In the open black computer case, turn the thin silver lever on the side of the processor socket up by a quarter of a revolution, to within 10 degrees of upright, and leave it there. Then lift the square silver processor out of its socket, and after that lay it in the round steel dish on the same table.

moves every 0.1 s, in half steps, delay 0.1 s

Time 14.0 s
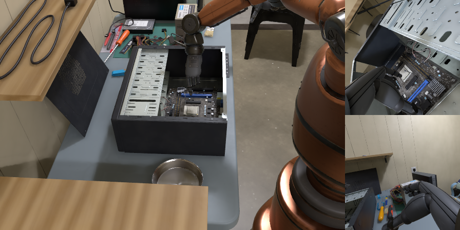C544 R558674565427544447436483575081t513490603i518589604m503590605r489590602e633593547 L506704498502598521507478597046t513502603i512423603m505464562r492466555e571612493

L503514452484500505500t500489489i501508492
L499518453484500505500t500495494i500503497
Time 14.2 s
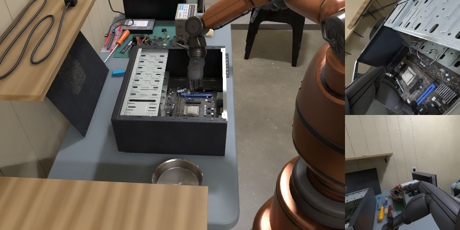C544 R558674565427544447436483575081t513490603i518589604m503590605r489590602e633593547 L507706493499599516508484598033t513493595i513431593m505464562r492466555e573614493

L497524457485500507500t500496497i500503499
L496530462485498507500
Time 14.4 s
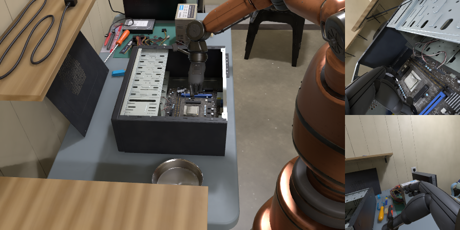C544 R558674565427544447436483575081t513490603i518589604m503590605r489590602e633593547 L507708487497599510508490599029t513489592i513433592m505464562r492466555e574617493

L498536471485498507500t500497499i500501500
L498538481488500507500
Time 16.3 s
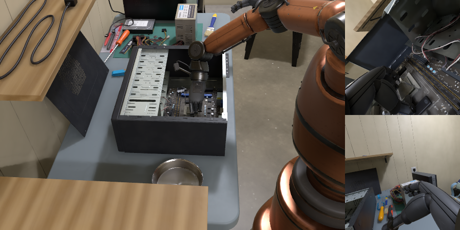C544 R558674565427544447436483575081t513490603i518589604m503590605r489590602e633593547 L506722481492600499508502600025t513486590i513434591m505464562r492466555e571631489

hold
hold
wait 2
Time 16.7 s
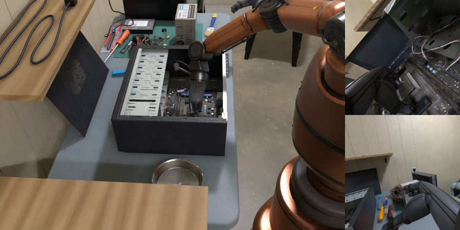C544 R558674565427544447436483575081t513490603i518589604m503590605r489590602e633593547 L506722481492600499507502600025t513487590i513434591m505464562r492466555e571631489

hold
Li500501500
Lt501496500i501505500
hold
Li501505500
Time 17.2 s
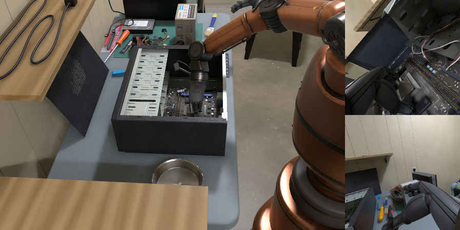C544 R558674565427544447436483575081t513490603i518589604m503590605r489590602e633593547 L506722481492600499507502600023t513485591i514437592m505464562r492466555e571631489

Lt500500501i500501500
Lt500499500i500504499r500500499
Lt500496499i501507498m500500498r500500497
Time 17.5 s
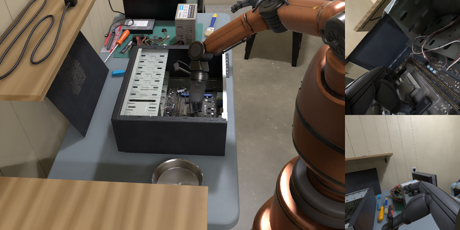C544 R558674565427544447436483575081t513490603i518589604m503590605r489590602e633593547 L506722481492600499507502600022t514485591i514437592m505464562r492466555e571631489

Lt500493498i501509497m500500497
hold
Lt500491498i501510497m500500497r500500498
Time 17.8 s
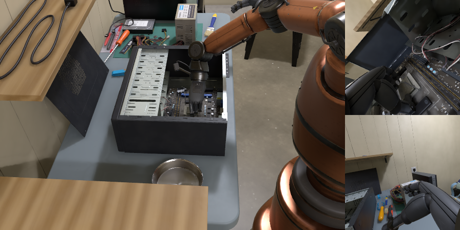C544 R558674565427544447436483575081t513490603i518589604m503590605r489590602e633593547 L506722481492600499507502600022t513485591i513437592m505464559r492466553e571631489

Li502510497m500500497r500500498
Lr500500498
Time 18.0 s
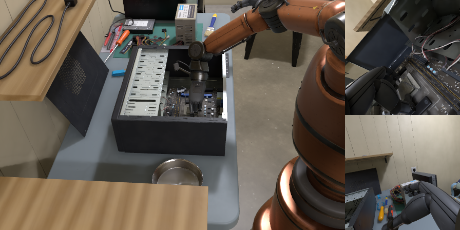C544 R558674565427544447436483575081t513490603i518589604m503590605r489590602e633593547 L506722481492600499507502600022t513485591i513437592m505464558r492466552e571631489

Lm500500497r500500498
L500498500
L500494500m500500498r500500498
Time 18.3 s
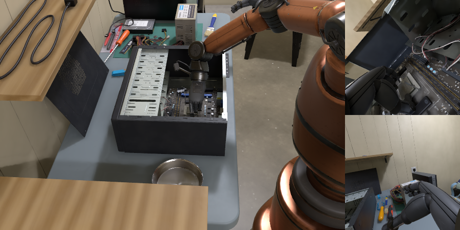C544 R558674565427544447436483575081t513490603i518589604m503590605r489590602e633593547 L506722481492600499507502600022t514485591i514437592m505464556r492466550e571631489

L500488500
L502482499m500499498r500499498
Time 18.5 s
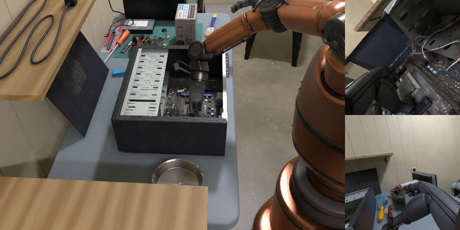C544 R558674565427544447436483575081t513490603i518589604m503590605r489590602e633593547 L506722481492600499507502600022t513485591i514438592m505464555r492466549e572630489

L502478499
L500474500
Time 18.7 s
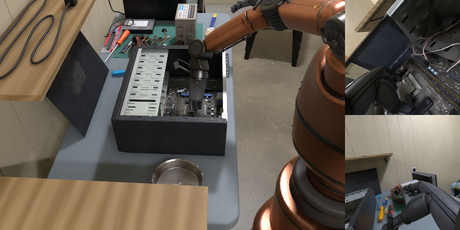C544 R558674565427544447436483575081t513490603i518589604m503590605r489590602e633593547 L506719481492600499507502600022t513485591i514438592m505463554r492465548e573628490

L500478500
L500488500t501491497r500499499
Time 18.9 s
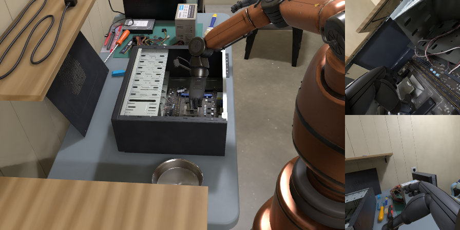C544 R558674565427544447436483575081t513490603i518589604m503590605r489590602e633593547 L506717481492600499507502600022t513485591i514438592m505463553r492465548e573626491

hold
hold
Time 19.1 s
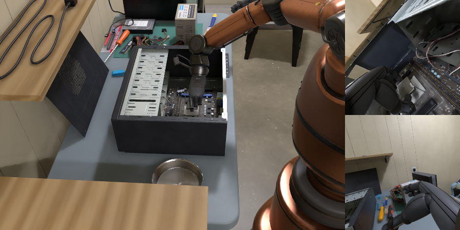C544 R558674565427544447436483575081t513490603i518589604m503590605r489590602e633593547 L506716481492600499507502600022t513485591i514438592m505463553r492465547e573626491

L499478488
L496452475500504500500
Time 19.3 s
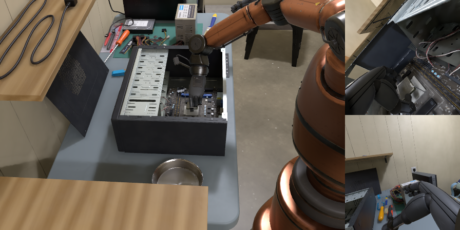C544 R558674565427544447436483575081t513490603i518589604m503590605r489590602e633593547 L506716481492600499507502600022t514485591i514438592m505463553r492464547e574625491

L496430462506512508500
L496416452509516518500
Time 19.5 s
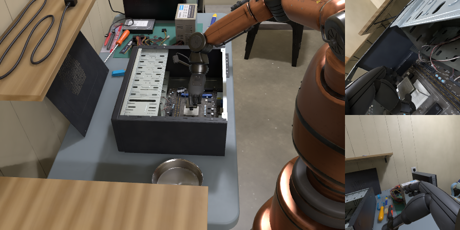C544 R558674565427544447436483575081t513490603i518589604m503590605r489590602e633593547 L505709478492600500510501600022t514485591i514438592m505463553r492464547e577618494

L498412446508518524500
L498416438508520527500
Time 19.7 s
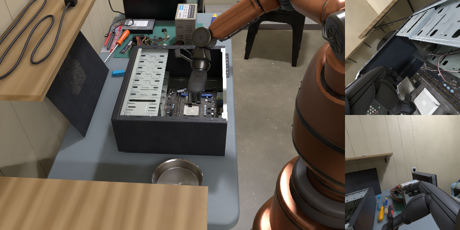C544 R558674565427544447436483575081t513490603i518589604m503590605r489590602e633593547 L504700473484599505516498599022t514485591i514438592m505463553r492464547e583609496

L496422432508520529500
L495426428503518530500
